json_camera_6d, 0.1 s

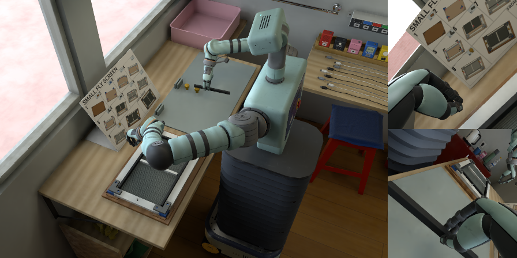R 73 -214 1927, 1 66 75, -37 70 -61, 5, tips 12 29 104, 18 46 106, 4 47 105. L -256 63 1623, -8 63 77, 90 37 -21, 0, tips 12 -35 104, 18 -42 105, 4 -41 105. Base. Camera 1384, 0 -66 -75
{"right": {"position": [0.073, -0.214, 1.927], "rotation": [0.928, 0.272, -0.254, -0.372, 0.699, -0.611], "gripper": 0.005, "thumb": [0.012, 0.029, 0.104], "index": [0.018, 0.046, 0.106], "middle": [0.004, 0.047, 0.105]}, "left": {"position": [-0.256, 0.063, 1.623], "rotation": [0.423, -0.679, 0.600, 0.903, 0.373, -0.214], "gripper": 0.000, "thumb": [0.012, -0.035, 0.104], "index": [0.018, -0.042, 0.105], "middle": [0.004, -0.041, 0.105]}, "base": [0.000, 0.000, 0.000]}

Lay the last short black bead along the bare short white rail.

{"right": {"position": [0.046, -0.180, 1.896], "rotation": [0.928, 0.273, -0.253, -0.372, 0.694, -0.616], "gripper": 0.000, "thumb": [0.014, 0.045, 0.098], "index": [0.017, 0.034, 0.101], "middle": [0.003, 0.043, 0.103]}, "left": {"position": [-0.256, 0.063, 1.623], "rotation": [0.423, -0.680, 0.598, 0.903, 0.374, -0.213], "gripper": 0.000, "thumb": [0.013, -0.038, 0.103], "index": [0.018, -0.039, 0.104], "middle": [0.004, -0.040, 0.105]}, "base": [0.000, 0.000, 0.000]}
